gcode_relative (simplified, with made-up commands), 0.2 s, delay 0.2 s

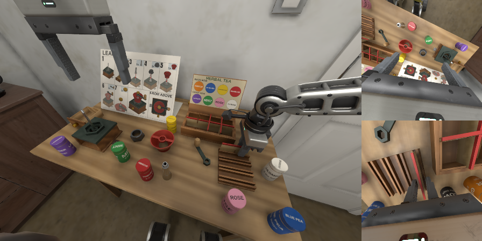R 398 -167 40, 0 0 -100, 100 -8 0, 22. L 340 218 312, 0 0 -100, 0 100 0, 110. Base. Head 9 43. Camera 122 12 414, 72 11 -68, 15 -99 0

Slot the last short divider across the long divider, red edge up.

T1 G91 G1 X0.0 Y0.0 Z0.0 A0.0 B0.0 C0.0 S0.0
